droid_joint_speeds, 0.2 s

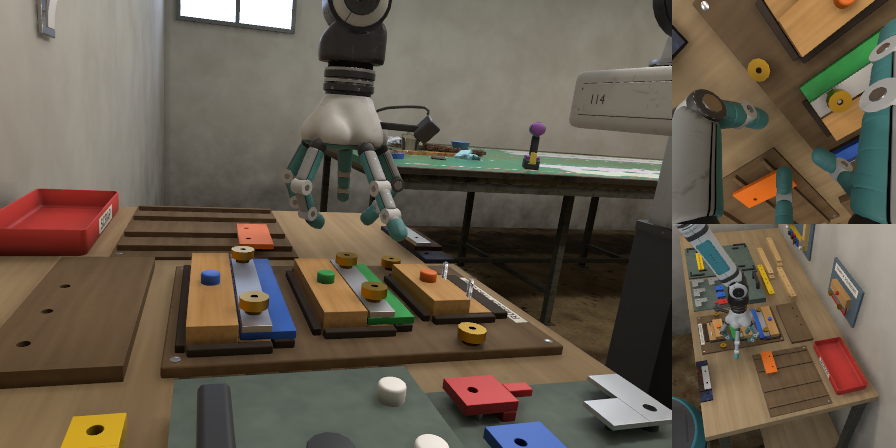R joints 5 34 117 1 29 -6, 519 -39 60, 0 0 -100, 100 1 0, 59, tips 0 -37 139, 112 -36 130, 22 30 139, -22 30 139, -109 -35 133. Torso joints 782. Base. Camera 672 542 195, -24 -94 -23, -97 23 8

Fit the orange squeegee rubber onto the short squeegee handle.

[0.33, 0.33, -0.63, 0.03, 0.32, -0.31, 0.63, 0.000, 0.000, 0.000, 0.000, 0.000, 0.000, 0.000, 0.000, 0.000, 0.000, 0.000, 0.000, 0.000, 0.000, 0.000, 0.000, 0.000, 0.000, 0.00]
